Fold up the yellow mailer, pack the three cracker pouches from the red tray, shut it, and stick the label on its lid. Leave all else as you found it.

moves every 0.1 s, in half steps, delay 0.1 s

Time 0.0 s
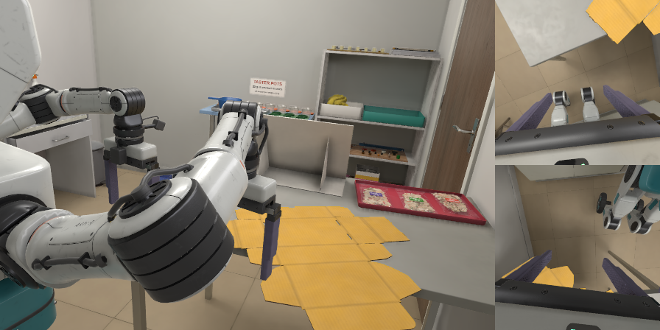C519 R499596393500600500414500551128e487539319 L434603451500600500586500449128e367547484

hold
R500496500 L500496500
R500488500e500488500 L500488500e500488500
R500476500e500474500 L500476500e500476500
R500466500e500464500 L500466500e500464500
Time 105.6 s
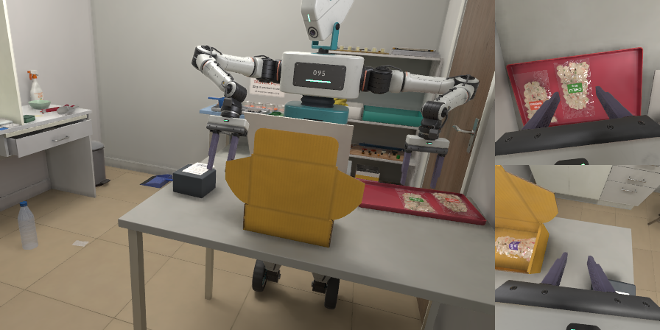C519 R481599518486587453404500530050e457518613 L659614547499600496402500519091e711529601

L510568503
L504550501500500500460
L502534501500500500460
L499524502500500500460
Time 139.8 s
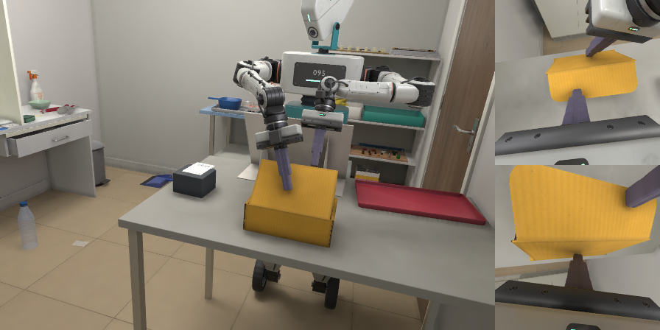C519 R535598484523590462590466472000e500528582 L556589514485585449404500529000e642532547

R502510501 L489536489475502509500
R500508503 L494530488485500506500
R500508503 L494526488492500504500
R502508504 L495526486496500502500
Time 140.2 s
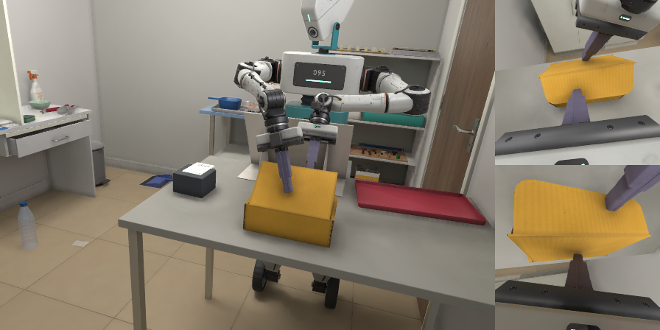C519 R535599485523590462590466472000e500529582 L553597512480573435404500529000e640539547

R502508504 L497524488500500500500e494502501
R502510504 L496524489506500499500e494500501
R502510507 L496522489510500497500
R503514510 L500524490510500497500
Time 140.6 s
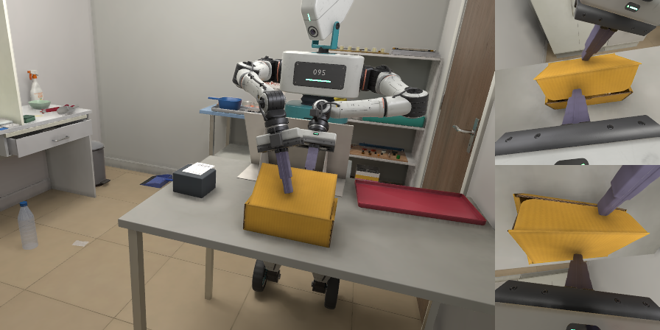C519 R535600485523589461590466472000e498529582 L552602510480574436404500529000e639540547

R503516510 L501520493507500498500
R504516511 L502514494504500498500
R504518511 L501510496
R504516511 L501508498
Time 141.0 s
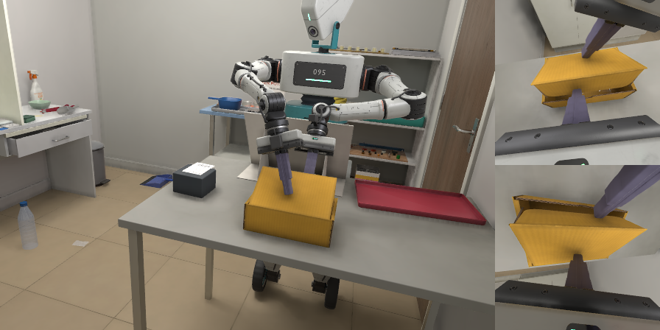C519 R536601486522589461590465472000e497529583 L552606509481577439404500529000e639541547

L501504498
R502510507
hold
hold
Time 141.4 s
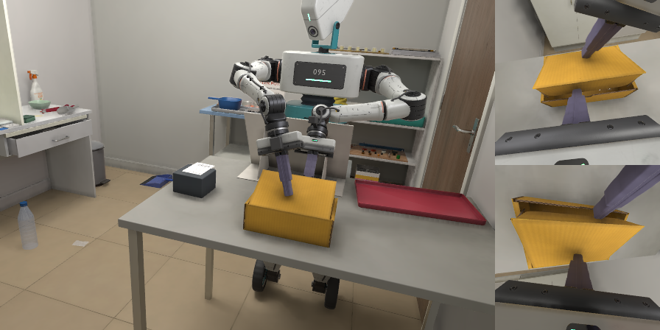C519 R536602487523589461590465473000e496529583 L552607509481578440404500530000e639542548

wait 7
R504512508
R504516511
R506522512 L503490502
R506526515e497504500 L507478508500500500500
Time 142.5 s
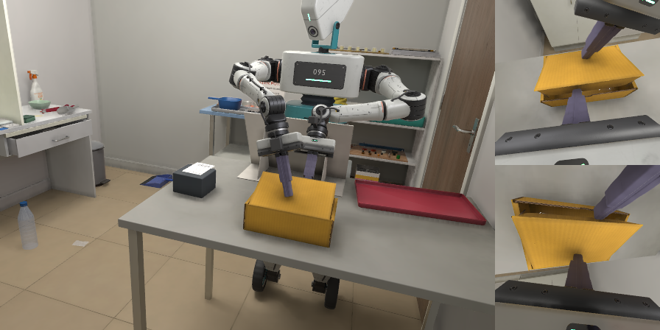C519 R536604487522589461590465473000e496530583 L552607510481578440404500530000e639542548

R506528515e500502500 L515464514502500504500
R506532515 L525454510505500506500
R504530508 L542460497513502513500
R502526504 L555472484521502519500
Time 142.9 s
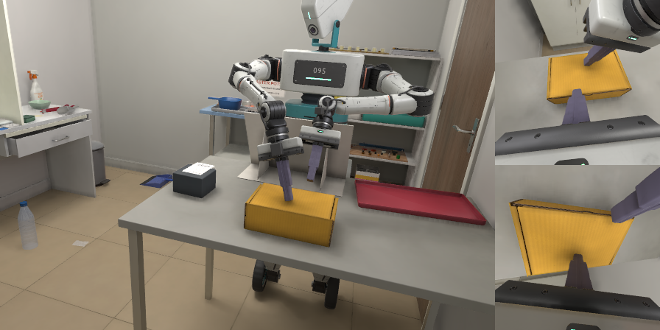C519 R537609489523589461590465473000e496531583 L558599512477580444405493530000e648537548

R500522503 L560472475523502523500
R500524503 L556476473524504524500
L544482469524504524500
R502522504 L528488461523504523500
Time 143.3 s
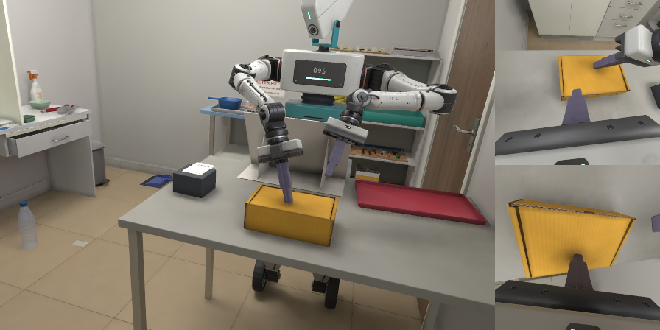C519 R537609489523589461590465473000e496531583 L569593507461583459409471529000e668536554

R502512504 L500500452523506523500
R502496504 L476508443522506524500
R499472504 L458516440520506526500
R492452507500496503510 L450518441519506525500
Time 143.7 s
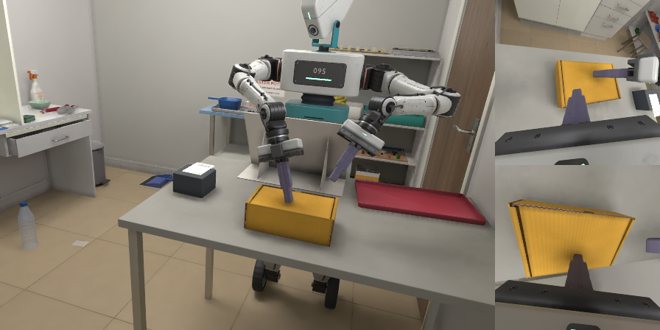C519 R537608489523590462590466472000e495531583 L567594497447580473416453527000e668538554

R469454527499486512507 L447520441519508525500
R442472552497476520508e437450529 L447518441517508523500
R425486564495468526500e427452539 L457516451515506519500e415524485
R420490570497464530506 L467512464511504516500
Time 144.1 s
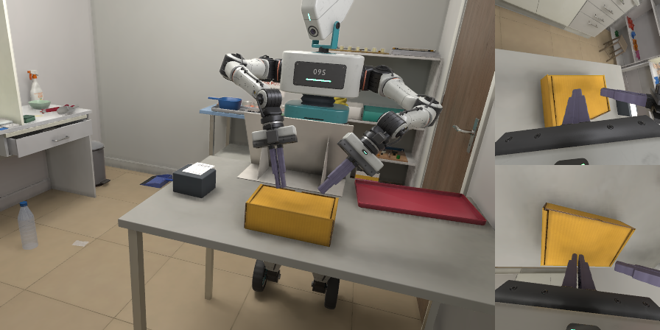C519 R526600499516591463597478488006e483520589 L555598483431571490429434522000e648547549

R418490573497462530500 L480502480
R418494573497464530503 L494506495502500501500
R419494572497464530500e442468556
R419494572497462530504e446468560
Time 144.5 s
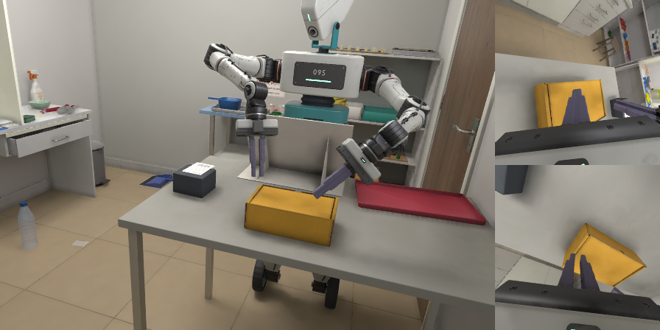C519 R509598515505593463599501516013e468513601 L552599480428569492432430521000e642547549

R419494572497464530500
R420492570497464530503
R420492570497464530500
R420494570498464532504
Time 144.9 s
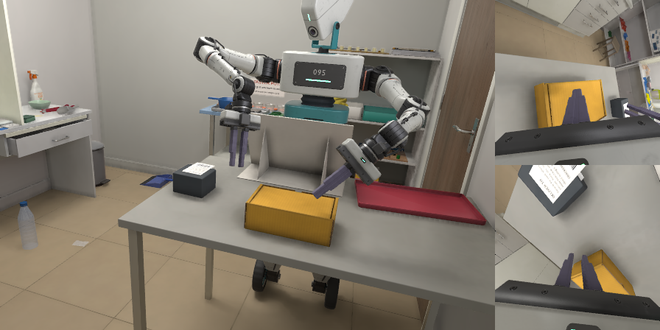C519 R494597528496591460590521539020e459510613 L553599480428569492431430521000e642548549

R420494570497464530500e451512589
R422492568497464530503e451530599
R420492570497464530500e457540608
R425496571497464530500e467544611
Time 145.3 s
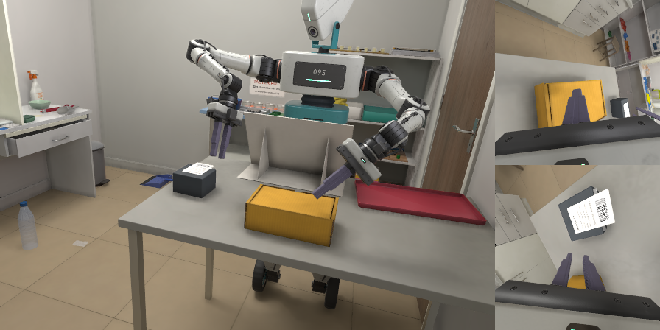C519 R474595546486588454565543563027e446515639 L553599480428569492431430521000e642548549

R440504577495466529500e478546617
R460516588496470528503e489554615
R483528591498474522500
R501538590499480517500
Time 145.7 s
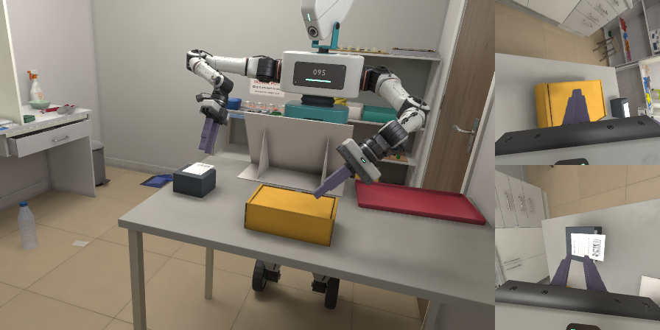C519 R465598564481583447539556573030e443526665 L553599480428569492431430521000e642548549

R512534573499486512500
R512526553498490509500
R508516529
hold
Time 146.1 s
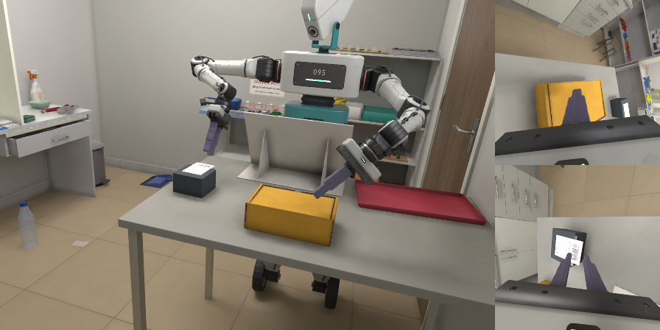C519 R467603577479581444528559575030e446531678 L553599480428569492431430521000e642548549

hold
hold
R496508495
R494518488
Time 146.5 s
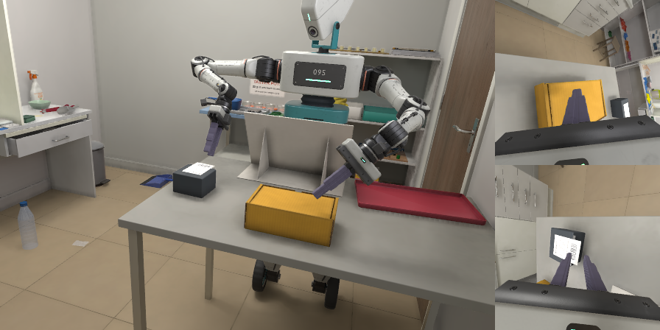C519 R467604576479581445529559576030e446531677 L553599480428569492431431521000e642547549

R493526482
R493530479
R492532478
R492530478
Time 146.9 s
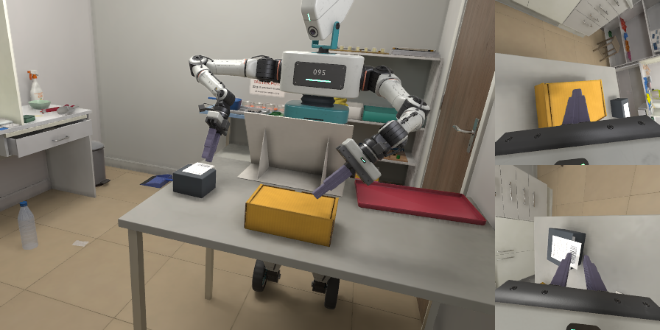C519 R466609572479581445529559576030e445530672 L553599480428569492431431521000e642547549

R493514479500498500500
R495498481500498500495
R495486484500500500500
R494482485
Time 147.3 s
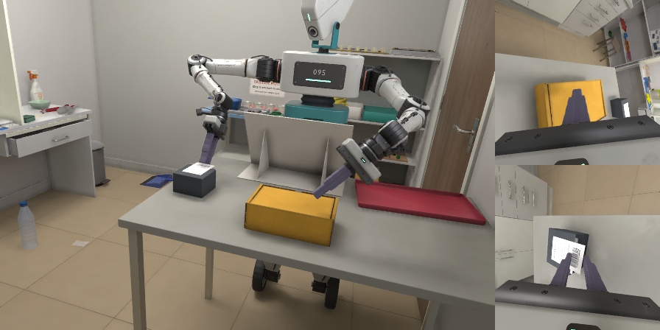C519 R464612568480582446529558576026e444529666 L553599480428569492431431521000e642547549

R493482482497500500495
R494492488
R498494496500500500495
hold
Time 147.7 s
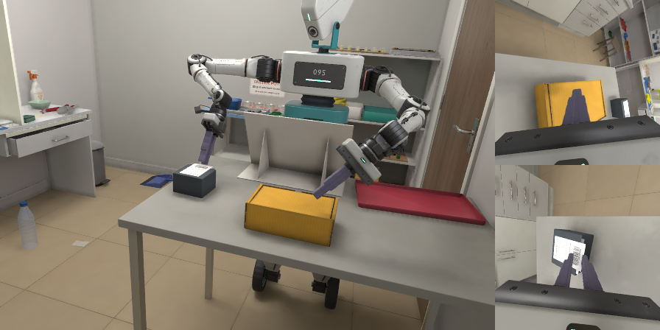C519 R463609566480581445528559576016e443528665 L553599480428569492431431521000e642547549

R500500500500500500496
hold
R500500500500500500497
hold
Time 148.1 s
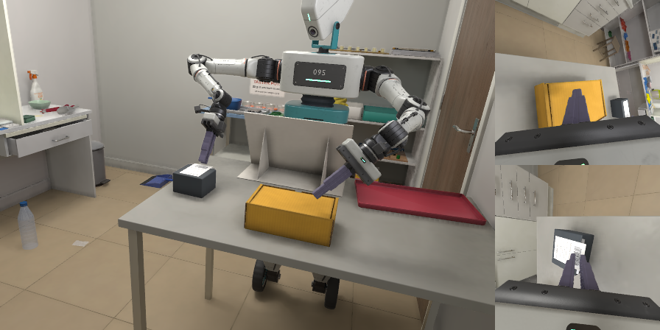C519 R463609566480581445528559576008e443528665 L553599480428569492431431521000e642547549

R500500500500500500497
R500500500
hold
R500498500
R502486501
